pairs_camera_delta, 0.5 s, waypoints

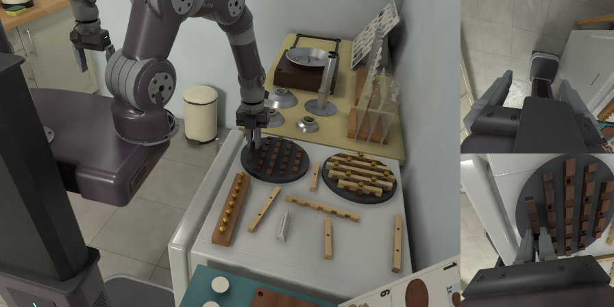R 75 -32 1097, 6 82 57, 96 11 -27, 14. L -410 -260 1075, -3 79 62, 96 19 -19, 94. Base. Camera 704, 3 -79 -62

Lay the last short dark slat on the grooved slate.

R: position x=-2 y=+14 z=+12 rotation rx=-0.1 ry=+0.4 rz=+0.3 grip=-13 | L: position x=+0 y=+0 z=+0 rotation rx=+0.0 ry=+0.0 rz=+0.0 | base forward=+0 left=+0 turn_left=+0.0
